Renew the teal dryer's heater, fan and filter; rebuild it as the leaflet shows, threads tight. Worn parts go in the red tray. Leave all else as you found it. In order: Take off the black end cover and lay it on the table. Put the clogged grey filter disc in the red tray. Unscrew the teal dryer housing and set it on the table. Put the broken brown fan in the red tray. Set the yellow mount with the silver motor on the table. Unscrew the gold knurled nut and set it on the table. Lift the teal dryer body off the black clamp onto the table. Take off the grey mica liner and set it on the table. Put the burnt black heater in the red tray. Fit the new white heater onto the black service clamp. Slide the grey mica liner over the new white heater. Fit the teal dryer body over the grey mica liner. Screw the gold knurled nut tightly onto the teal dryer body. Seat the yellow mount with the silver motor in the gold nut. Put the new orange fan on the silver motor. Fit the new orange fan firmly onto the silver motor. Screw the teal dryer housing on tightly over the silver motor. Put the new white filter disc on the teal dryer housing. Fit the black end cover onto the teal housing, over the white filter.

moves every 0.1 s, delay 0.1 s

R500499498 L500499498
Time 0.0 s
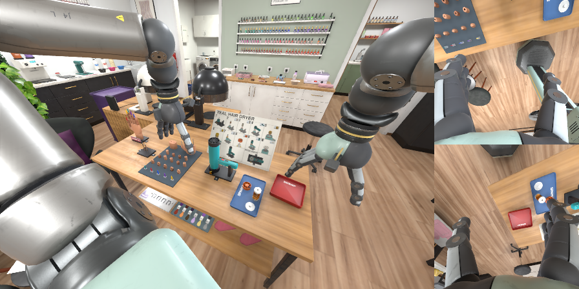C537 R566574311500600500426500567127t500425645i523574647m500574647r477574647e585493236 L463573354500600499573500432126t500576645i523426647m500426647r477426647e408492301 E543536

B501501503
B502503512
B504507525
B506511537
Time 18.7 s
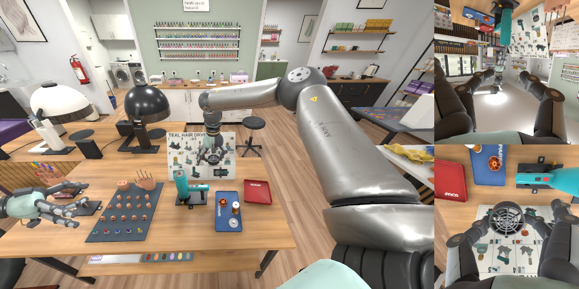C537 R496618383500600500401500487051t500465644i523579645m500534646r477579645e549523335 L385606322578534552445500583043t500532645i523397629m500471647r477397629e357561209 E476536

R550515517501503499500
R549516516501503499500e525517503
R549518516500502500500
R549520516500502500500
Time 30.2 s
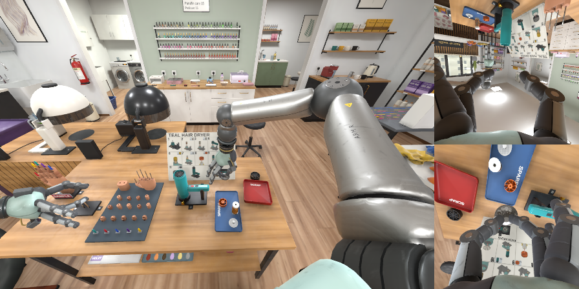C537 R507627366499600501406500465006t500487644i523578645m500511646r477578645e570528335 L385606323578534552445500583043t500532645i523397629m500471647r477397629e357560209 E476536

R549523498500503500500e535515492
R548526497500503500500e536521491
R548528497500503500500e535526490
R546529498500503500500e530524489
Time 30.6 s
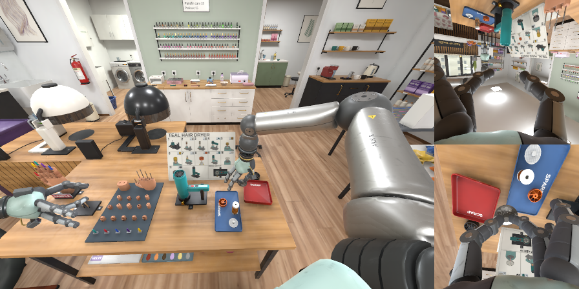C537 R531639365500600500405500470006t500487644i523578645m500511646r477578645e588535331 L385606323578534552445500583043t500532645i523397629m500471647r477397629e357560209 E476536

R543531498500503500500e528526488
R537534497500503500500e524530489
R531536498e516529492
R521532498501501499500e508523496
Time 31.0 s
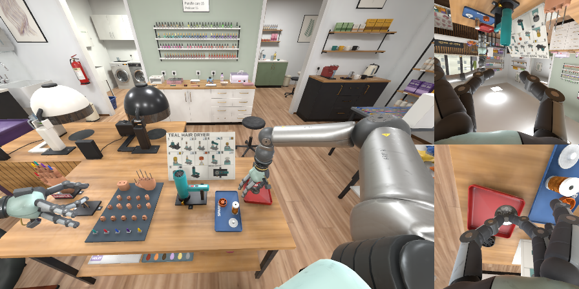C537 R548653365499600499403499475006t500487644i523578645m500511646r477578645e601547325 L385606323578534552445500583043t500532645i523397629m500471647r477397629e357560209 E476536

R511525499e502517500
R504513499500501500500
hold
hold
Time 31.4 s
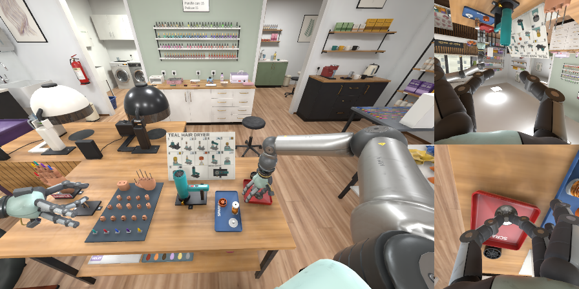C537 R553663365500600499403500476006t500487644i523578645m500511646r477578645e603554324 L385606323578534552445500583043t500532645i523397629m500471647r477397629e357560209 E476536

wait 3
R499499499
hold
R499499500
hold
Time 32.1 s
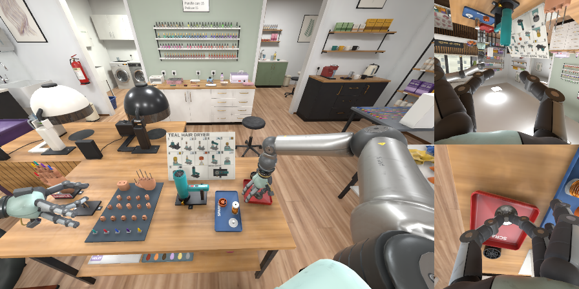C537 R553662365500600500403500476006t500487644i523578645m500511646r477578645e603554324 L385606323578534552445500583043t500532645i523397629m500471647r477397629e357560209 E476536

hold
hold
R498505503
R497510507
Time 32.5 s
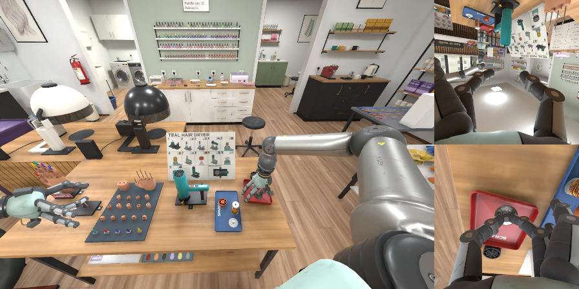C537 R552663365500600500403500476006t500487644i523578645m500511646r477578645e603554324 L385606323578534552445500583043t500532645i523397629m500471647r477397629e357560209 E476536

R498515506
R499518502
R500519500
R501515499
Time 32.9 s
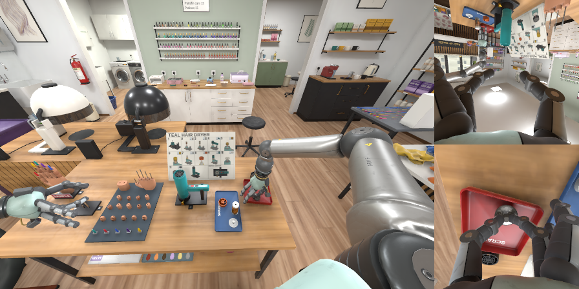C537 R551669367500600499403500476006t500487644i523578645m500511646r477578645e599557327 L385606323578534552445500583043t500532645i523397629m500471647r477397629e357560209 E476536

R501508499
hold
R500500499
hold
Rt500509496m500486494
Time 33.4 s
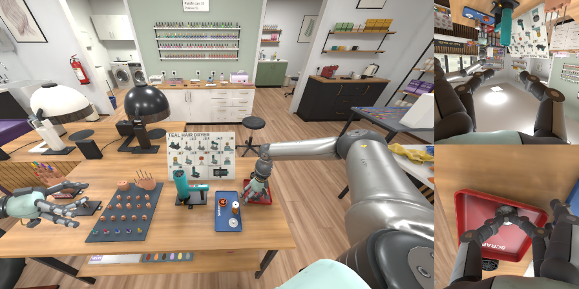C537 R551673367500600500403500476006t500487644i523578645m500510646r477578645e598559328 L385606323578534552445500583043t500532645i523397629m500471647r477397629e357560209 E476536

R501499499t500503499m500495498
Rt500499500m500501500
R500499499
Rt500499500
Rt500499500m500501500
Rt500497500m500503500
Rt500493500i500508496m500508500r500508496
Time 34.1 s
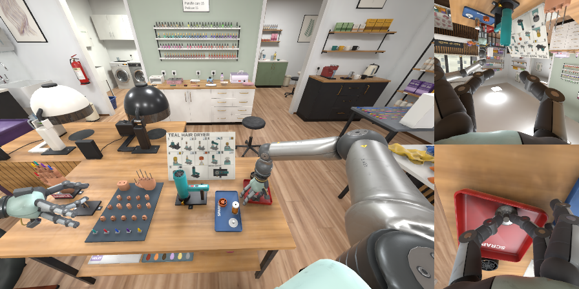C537 R551673367500600500403500476011t500485645i523578645m500513646r477578645e598559327 L385606323578534552445500583043t500532645i523397629m500471647r477397629e357560209 E476536

R501498500t500489500i500516491m500511500r500514493
R501490500t500488500m500512500r500514492
R499481499t500487500i500513492m500512500r500515490
R493475499500503500500t500488500i500509493m500512500r500512491
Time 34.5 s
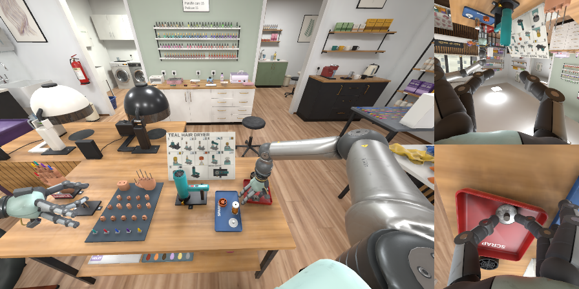C537 R551671367500600500403500476029t500476645i523590638m500522646r477589639e599558327 L385606323578534552445500583043t500532645i523397629m500471647r477397629e357560209 E476536

R485471500501507500500t500487500i500508494m500512500r500509493
R472470500501513500500t500487500i500506495m500512500r500505496e486488509 Le500500503
R460469500500519500500t500487500m500512500
R454469500500522500500t500488500m500512500
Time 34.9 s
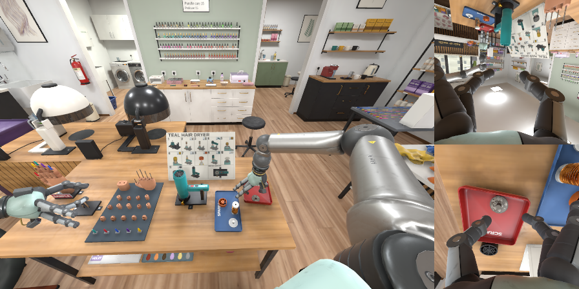C537 R544660367500600501401500487057t500462645i523601631m500536647r477601630e597554328 L385606323578534552445500583043t500532645i523397629m500471647r477397629e357560209 E476536

R452470499500523500500t500492500m500508500
R451471499500524500500e460484517
R449472499500524500500e456479516
R449473500500524500500e454476513
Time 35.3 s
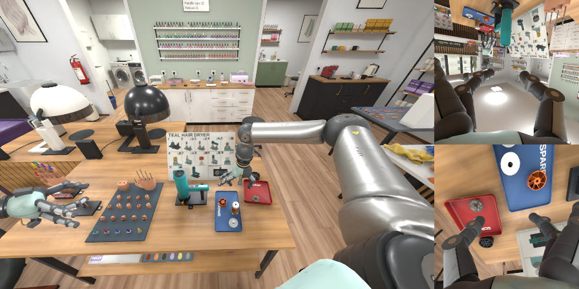C537 R524647367500600500402500520078t500451645i523602629m500547647r477602629e585549334 L385606323578534552445500583043t500532645i523397629m500471647r477397629e357560209 E476536

R450475500500525500500e452477510
R449474500500526500500e450477507
R450476499500525500500e451487505
R449477500500525500500e450485501
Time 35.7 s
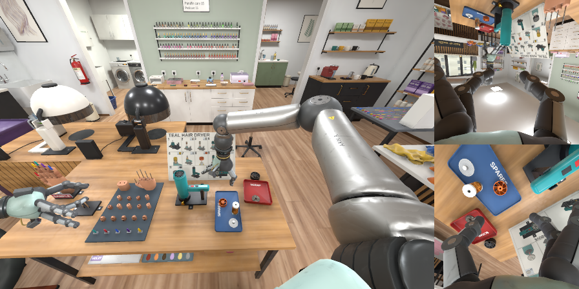C537 R504637367500600500414500550079t500451645i523602629m500548647r477602629e565539339 L385606323578534552445500583043t500532645i523397629m500471647r477397629e357560209 E476536

R448478500501525500500e448486498
R448478500501525500500e446486494
R448479500500526500500e446492492
R449482500501525500500e446499490
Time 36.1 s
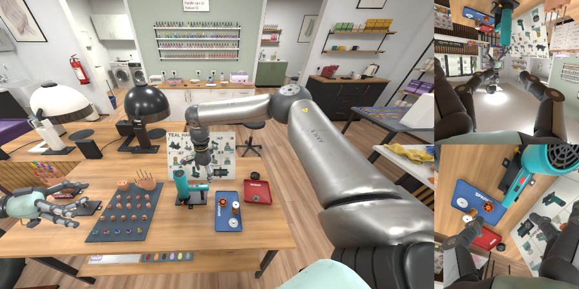C537 R479626367500600500442500582079t500451645i523602629m500548647r477602629e543532338 L385606322578534552445500583043t500532645i523397629m500471647r477397629e357560208 E476536

R451486499501524501500e447504488
R458492499501521501500
R468499500500517500500
R483511500500509500500
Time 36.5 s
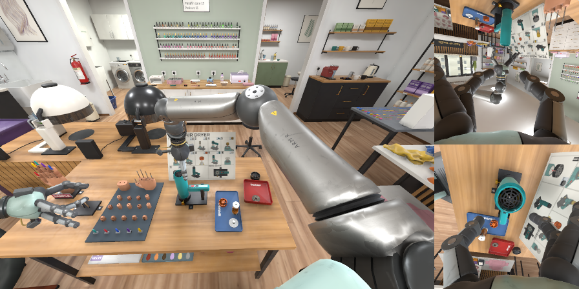C537 R457620367500600500475500597079t500451645i523602629m500548647r477602629e522533333 L385606323578534552445500583043t500532645i523397629m500471647r477397629e358560209 E476536

R495520499501503501500
R502522500
R503520499500500500500
R502511499
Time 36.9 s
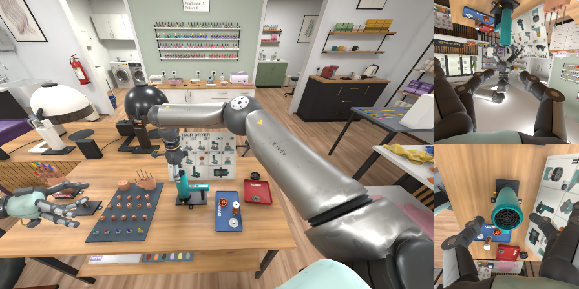C537 R452627367500600500483500599079t500451645i523602629m500548647r477602629e516539332 L385606323578534552445500583043t500532645i523397629m500471647r477397629e358560209 E476536

hold
hold
R502499499
hold
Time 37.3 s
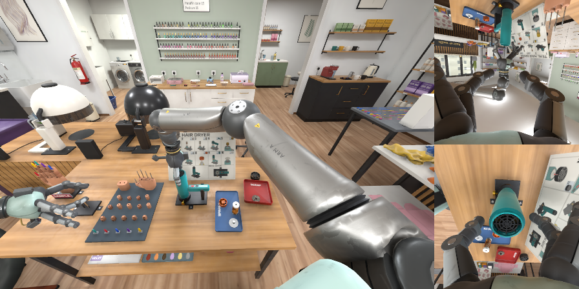C537 R452631367501600500483500599079t500451645i523602629m500548647r477602629e516541332 L385606322578534552445500583043t500532645i523397629m500471647r477397629e358560209 E476536

hold
R503499499
R504499499
R503499499
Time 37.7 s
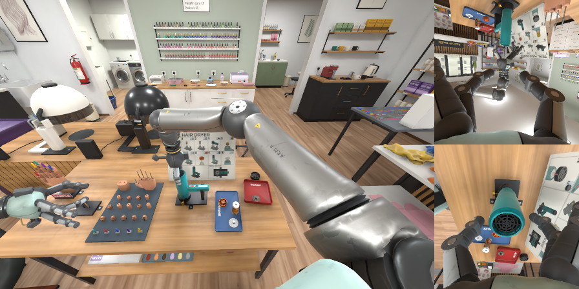C537 R452631367500600500483500599079t500451645i523602629m500548647r477602629e516541332 L385606323578534552445500583043t500532645i523397629m500471647r477397629e357560209 E476536

hold
hold
Rt500504500m500497500
Rt500508500m500493500
Rt500511500m500490500
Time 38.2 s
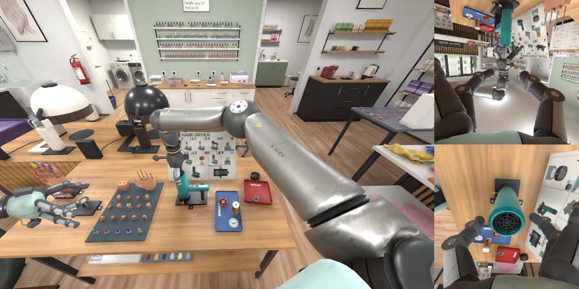C537 R453631367500600500483500599077t500452645i523602629m500546647r477602629e516540332 L385606323578534552445500583043t500532645i523397629m500471647r477397629e357560209 E476536

Rt500510500m500489500
Rt500508500m500489500
Rt500504500m500495500
Rt500505500m500501500
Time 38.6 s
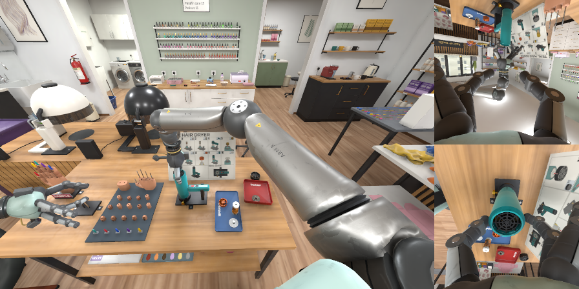C537 R453631367500600500483500599057t500462645i523602629m500536647r477602629e516540332 L385606323578534552445500583043t500532645i523397629m500471647r477397629e357560209 E476536

Rt500516497i500498502m500475494r500499501
Rt500534488i500494505m500450477r500496504
Rt500547476m500435455r500494505
R502499499500496500500t500545478i500494505m500437459r500493506
R502499499500488501500t500544480i500494505m500439463r500494505
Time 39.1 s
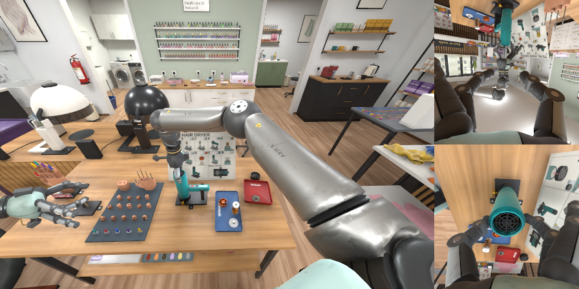C537 R453631367500600500483500599052t500465645i523598633m500534646r477599632e516540332 L385606322578534552445500583043t500532645i523397629m500471647r477397629e357560208 E476536

R502498499500480501500t500541482i500493505m500441466r500494505
R502498500500473500500t500539484i500493505m500443469r500494504e494493496
R501499500500466500500t500537485i500494504m500444471r500495503
R501498500499461500500i500494504m500445471r500496502
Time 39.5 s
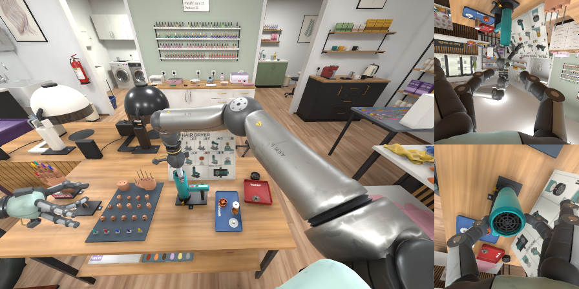C537 R453631367500600500451500587052t500466644i523590639m500535646r477591639e516539332 L385606323578534552445500583043t500532645i523397629m500471647r477397629e357560208 E476536

R501498500499456500500t500537486m500445472r500495503
R501498499499450500500r500494503
R501498499499446501500i500499500m500446473r500494503
R501498499499445500500e495497496
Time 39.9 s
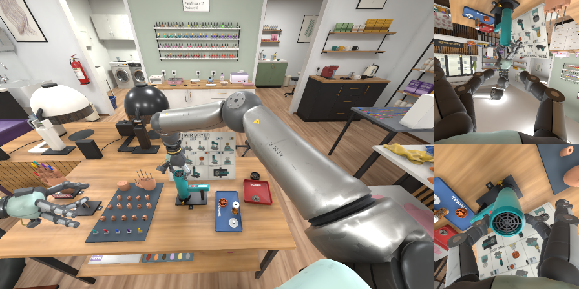C537 R453631367500600500407500537052t500465644i523585642m500535646r477584642e515535330 L385606323578534552445500583043t500532645i523397629m500471647r477397629e357560209 E476536

R501498499500445500500t500536486r500495502e495502498
R501498499500445500500i500497501r500495502e496504499
R501498498499444500500i500496502m500446472e495502498
R501498498499446500500i500495502e495502498
